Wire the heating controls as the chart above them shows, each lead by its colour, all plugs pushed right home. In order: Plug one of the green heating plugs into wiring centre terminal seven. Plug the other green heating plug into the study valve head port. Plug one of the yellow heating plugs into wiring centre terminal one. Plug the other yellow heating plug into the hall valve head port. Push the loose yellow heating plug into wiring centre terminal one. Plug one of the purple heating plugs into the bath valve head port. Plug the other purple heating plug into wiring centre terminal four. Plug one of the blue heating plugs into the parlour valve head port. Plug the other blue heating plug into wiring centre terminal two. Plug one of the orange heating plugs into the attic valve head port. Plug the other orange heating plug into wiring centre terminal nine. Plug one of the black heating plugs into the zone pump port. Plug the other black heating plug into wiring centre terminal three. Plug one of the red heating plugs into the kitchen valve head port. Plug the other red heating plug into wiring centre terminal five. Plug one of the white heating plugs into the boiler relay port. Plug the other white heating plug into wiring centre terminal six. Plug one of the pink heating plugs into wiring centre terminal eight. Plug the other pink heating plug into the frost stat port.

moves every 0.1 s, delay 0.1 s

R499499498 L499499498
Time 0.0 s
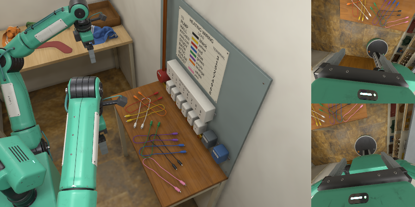C548 R455673366499600500541501409110e457649278 L426677481500600500541500409110e347664455

R499497498 L499497498
R499492498e501492501 L499491498e502492500
R499484498e501483501 L500483498e501483501
R499476498e501477501 L500476498e502477500
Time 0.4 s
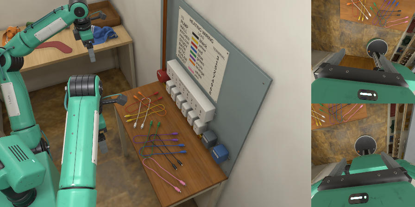C548 R455671366499600500541500409110e457648279 L426675481500600500541500409110e347663455

R499471498e500477503 L499471498e504476499
R499472498e500478503 L499471498e504476499
R500477498e501479502 L499475498e502478500
R500479498e501479501 L499478498e502479500
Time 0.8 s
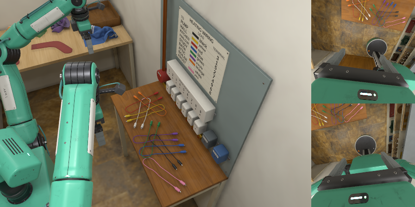C548 R455660366499600500541501409110e456638279 L426664481500600500541500409110e348653455

R500480498e501480501 L499479498e501480501
R499478498e501479501 L499478498e501479500
R499479498e501479501 L499478498e501479501
R499481498e501479500 L500480498e500479501
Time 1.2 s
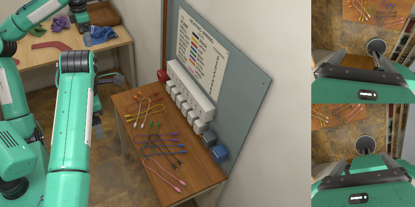C548 R455650366499600500541500409110e456627279 L426654481500600500541500409110e348642455

R499487498e502482499 L500487498e499483503
hold
hold
hold
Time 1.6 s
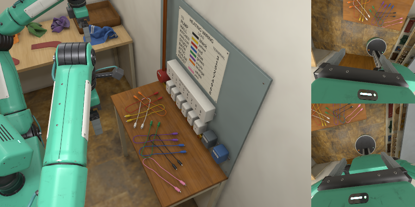C548 R455647366499600500541500409110e457623278 L426651481500600500541500409110e347638455

hold
hold
B501501498
B503505487
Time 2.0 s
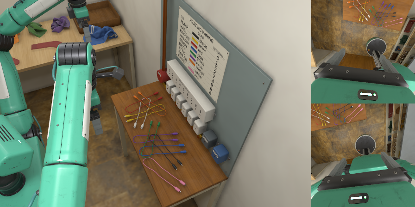C548 R455647366499600500541500409110e457623278 L426651481500600500541500409110e347638455

B507513469
B511520452
B515524441
B516525437
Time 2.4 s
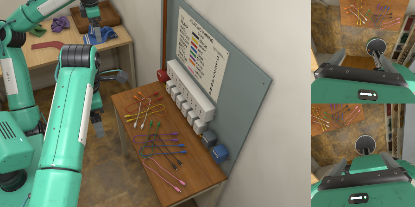C548 R460647364499600500530500404110e451623277 L446651482500600500530500404110e364638466

B515523441
B511519453
B507512471
hold
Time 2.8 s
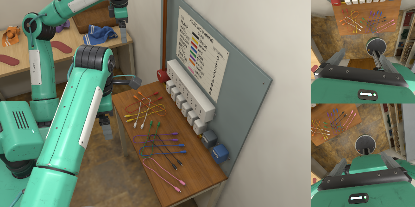C548 R466647362499600500516500401110e444623276 L468651481500600500516500401110e384638476

hold
hold
hold
hold
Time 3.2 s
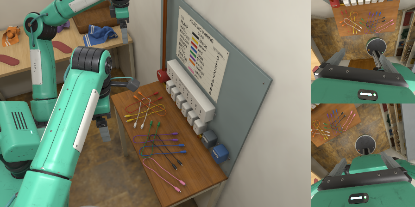C548 R465647361499600501516501401110e444623276 L467650480501600500516500401110e385638476

hold
hold
hold
hold
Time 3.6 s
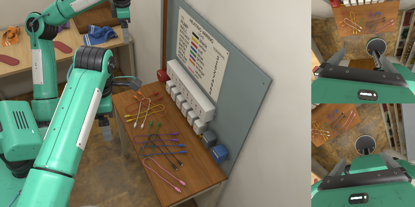C548 R466647362499600500516500401110e444623277 L468651481500600500516500401110e385638476

L498499499
R500500499 L496502504500498500500
L492506509500495500500
L486509514501492500500
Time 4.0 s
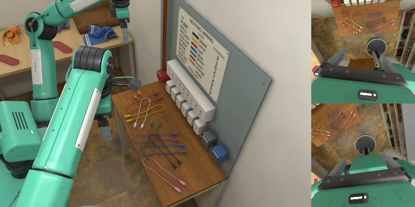C548 R466647362499600500516500401110e444623277 L467652482500600500518500402110e384639476

L481512519501490500500
L477517524501488500500e479512510
L474524527501486500500e476515512
L472530528501484501500
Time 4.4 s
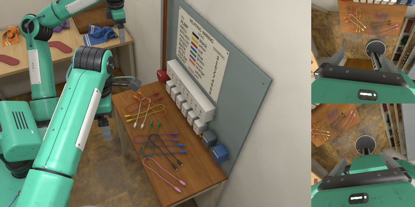C548 R466647362499600500516500401110e444623277 L458660493500600501535501407110e374644481

L471536528500483501500
L472542527500483502500
L473549525499483502500
L476554520499484502500
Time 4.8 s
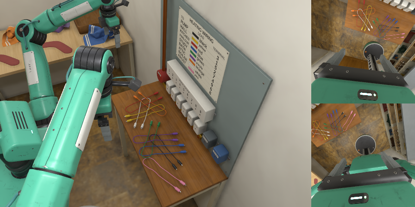C548 R466647362499600500516500401110e444623277 L446678505498600501558502418110e362657490

L481558514499486502500
L486561507499487502500e484542519
L493564501500489501500e489547520
L502565496500492501500e497550521
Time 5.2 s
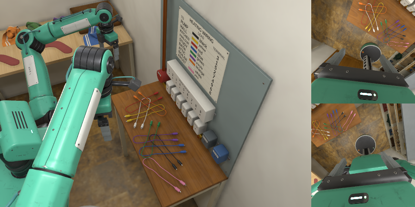C548 R466647362499600500516500401110e445623276 L441704509496600498572501431110e354676498

L511564490501496500500e506551521
L520563484501500498500e514552520
L529558479503504496500e521550518
L537552474504507495500e530548517
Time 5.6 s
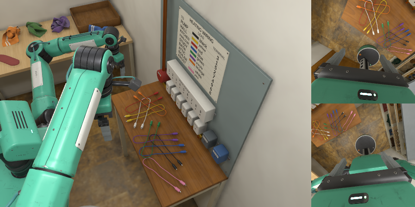C548 R466647362499600500516500401110e445623276 L447728505498600499574501433110e357692504

L542544468505510494500e537544515
L544536465505512493500e539538512
L543528463505512492500e539533508
Re501500502 L541520461505512491500e539526505
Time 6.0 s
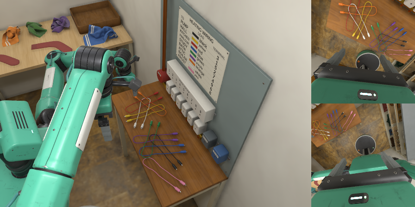C548 R466647362499600500516500401110e444623276 L467747491509599506562500421110e375713511

L537513462506512491500e537519503
L534508463506512491500e536514501
L528506466505510492500e530511500
L521503472504508493500e524505499
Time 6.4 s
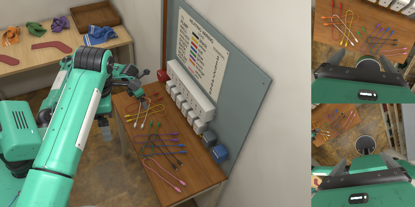C548 R466647362499600500516500401110e444623276 L480752477520597511550500413110e387719511

L515501478503507495500
L510499484502505497500
L505499490501503498500
hold
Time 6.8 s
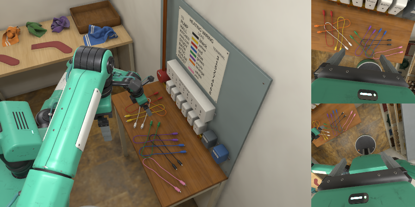C548 R466647362499600500516500401110e444623277 L487753469528595513542500409110e396721511

hold
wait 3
L499498498
L499497497
hold
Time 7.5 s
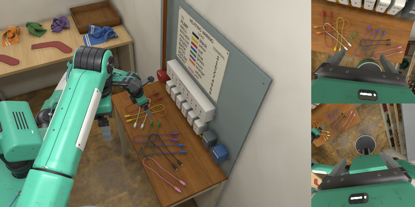C548 R466647362499600500516500401110e444623277 L487752469528595513541500409110e396721511

hold
L499500500500499500460
L499507503500494498460
L499515506501489496460
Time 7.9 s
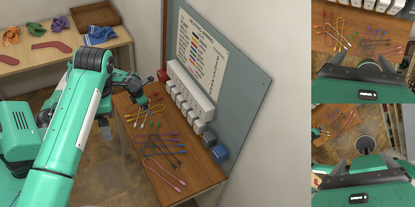C548 R466647362499600500516500401110e444623277 L487753469528595513543500410091e396721511

L499521509502485495460
L499524510503483495468
L499524511504482495500
L499525511504482496500
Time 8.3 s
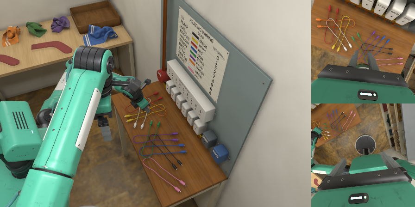C548 R466647362499600500516500401110e444623277 L487762473530593523561499421030e393722511

L500525511505483496500
L500525511505482496500
L499524511505482496500
L499524511505482496500
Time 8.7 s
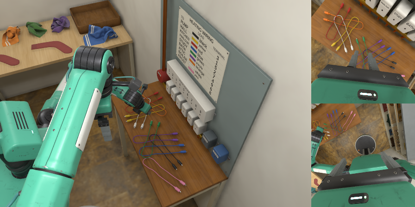C548 R466647362499600500516500401110e444623277 L487774479527589538582499442030e395727510

L499525511506483497500
L499525511506482497500e513512497
L499525511506482498500e515513496
L500525511506482498500e517514495
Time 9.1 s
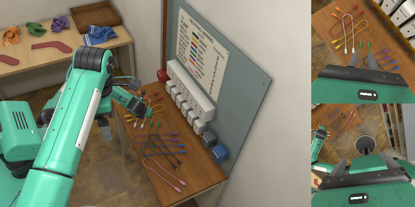C548 R466647362499600500516500401110e444623277 L487784484520585549593499462030e399731509

L501530511506483499500
L503536512505484499500
L506540510504488499500
L507542509503492499500
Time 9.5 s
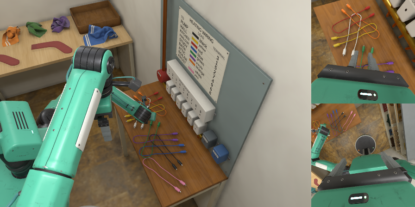C548 R466647362499600500516500401110e444623277 L489801490508580559599500487030e407740506

L508538506502495499500
L507532504
L504519501
hold
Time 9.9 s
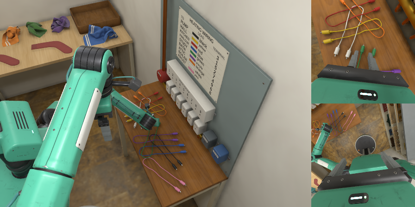C548 R466647362499600500516500401110e444623277 L492814492505579561600500492030e411747503

L499499499
hold
hold
hold
L498508507500505500497
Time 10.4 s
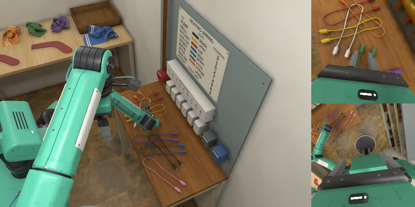C548 R466647362499600500516500401110e444623277 L492814492505579561600499492030e411747503

L497517514500509501500
L497521515500508501500
L499519511500506500500e497499501
L499518506
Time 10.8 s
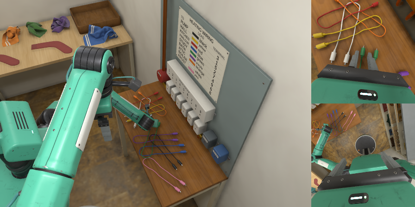C548 R466647362499600500516500401110e444623277 L491820496510579560599500483027e408747504

L500514503
L499509500
L499505500500500500473
hold
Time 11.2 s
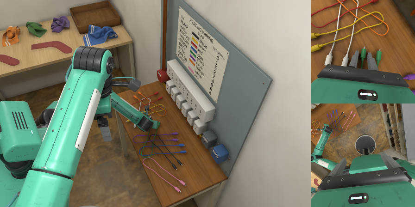C548 R466647361499600501516501401110e444623277 L491825498512579560598500480026e408747504

hold
hold
hold
hold
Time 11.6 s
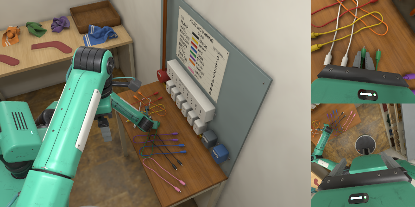C548 R466647361499600500516501401110e445623277 L492825498513579560598499480014e408747504

hold
L498488499500501501500
L498472496500503501500
L502458488500508499500
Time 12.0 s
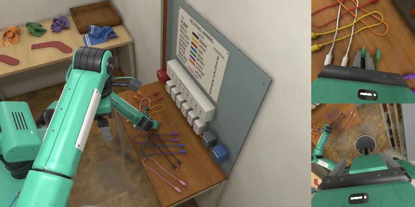C548 R466647362499600500516500401110e444623277 L491825498512579560598500480013e408747504

L503456478500513500500
L504457472500516500500
L504461470500518500500
L505463470500519500500e497485504
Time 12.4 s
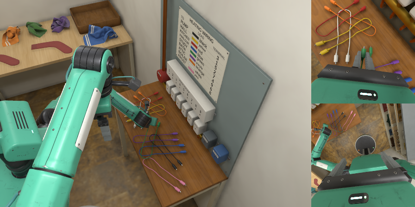C548 R466647362499600500516500401110e444623276 L492807491522579557593500464013e404740507

L505463470500520500500
L505462470500520500500
L504463469500519500500
L504462470500519500500
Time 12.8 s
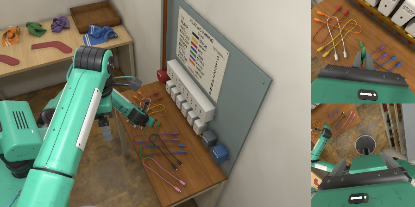C548 R466647362499600500516500401110e444623277 L495792478538579549579500439013e402734508

L504462471500519500500
L503463474499519500500
L502463476499520500500
L501462478500520500500
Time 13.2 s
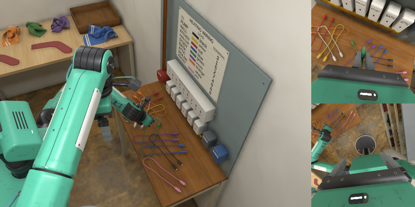C548 R466647362499600500516500401110e444623276 L496777467549579536559500420013e401730509

L501461479500519499500
L500460481500519499500
L499461483500520500500
L499460484500520500500
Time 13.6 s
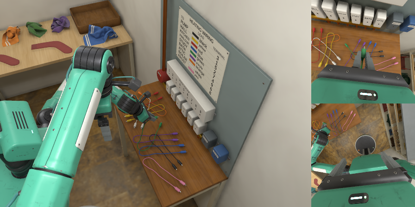C548 R466647362499600500516500401110e444623277 L497759458559579519531500405013e397724510

L498460485500520500500e493486502
L498460486500519500500
L498460486499519500500
L498460485499519500500
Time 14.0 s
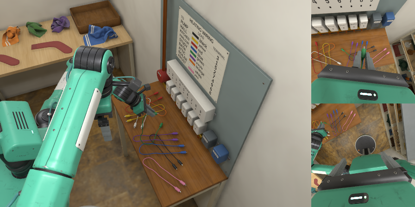C548 R466647362499600500516500401110e444623277 L496743452562579502503500400013e395719511

L498460486500519500500
L498460487500517500500
L499459489500514500500
L499462492500509500500
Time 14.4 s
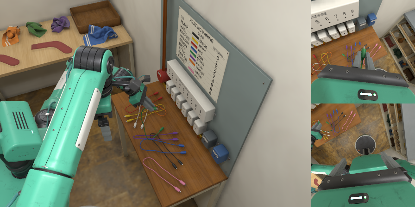C548 R466647362499600500516500401110e444623277 L496726447560579486477500403013e399717511

L499467496500504500500
L499470498
L499473498
L499473498e513491497
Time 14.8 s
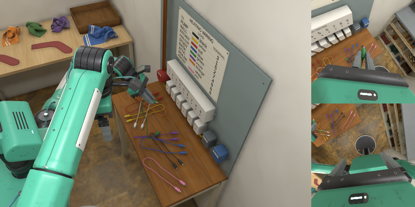C548 R466647362499600500516500401110e444623277 L496713446559579482472499404013e405714510

L499474498
L499474498
L499473499
L499473499
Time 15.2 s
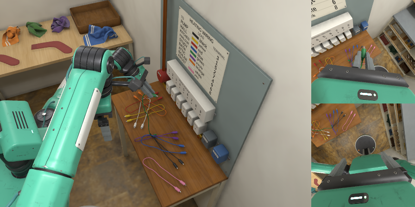C548 R466647362499600500516500401110e444622276 L496704445559579482472499404013e408712509

L499476501501501500500
L500483511500504500500
L501491523500506500500
L501495531500507500500
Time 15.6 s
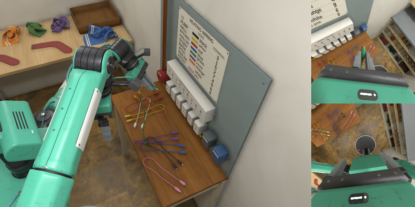C548 R466647361499600500516501401110e444623276 L496694449558579480468499405013e410710508

L500496532500508499500
L501496533500508499500
L501496532500508500500
L501495531501508500500
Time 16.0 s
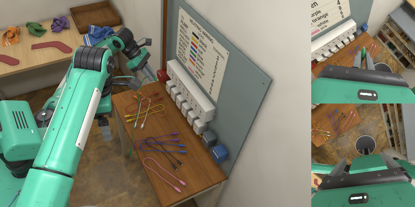C548 R466647362499600500516500401110e444623276 L497693463556578473458499409013e404711510

L501495531501508500500
L501495531500508500500e498498500
L501496533500508500500e499498500
L501495532500508500500e501500500
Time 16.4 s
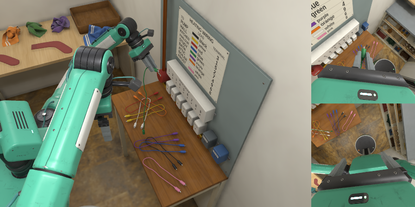C548 R466647362499600500516500401110e444623276 L498691477552578467447499415013e403711510

L501496531501508500500
L501496530501508500500
L501496527501507500500
L500496516500504500500
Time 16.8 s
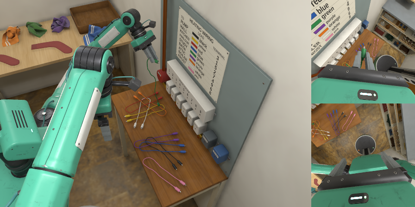C548 R466647362499600500516500401110e445622276 L498690491548579461437500422013e406711510

hold
hold
hold
hold
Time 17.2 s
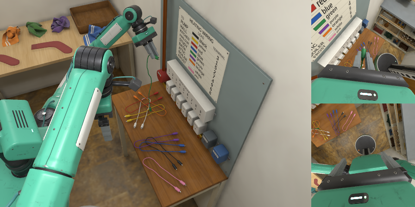C548 R466647362499600500516500401110e444622276 L499690494547579460436500424013e406711509

hold
hold
hold
hold
